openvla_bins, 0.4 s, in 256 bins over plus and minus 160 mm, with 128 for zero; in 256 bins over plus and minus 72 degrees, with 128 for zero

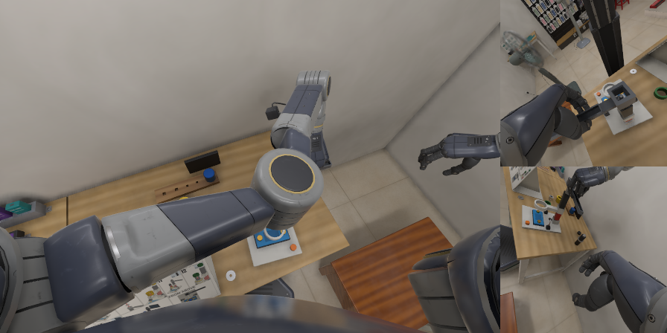R 526 5 627, 0 50 87, -90 -38 22, 44, tips 15 17 124, 24 76 126, 6 76 125, -10 40 66, -21 39 59. L 133 11 638, -13 44 89, -28 -88 39, 15, tips 15 -33 124, 24 -63 125, 6 -63 124, -10 -43 56, -22 -42 51. Base. Head 0 60. Camera 852, 0 -49 -87

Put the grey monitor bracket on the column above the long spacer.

128 128 128 128 128 128 118 128 128 128 128 128 128 128 128 128 128 128 128 128 128 128 128 131 133 128 128 128 2 128 128 128 128 128 128 128 128 128 128 128 128 128 128 128 128 128 128 128 128
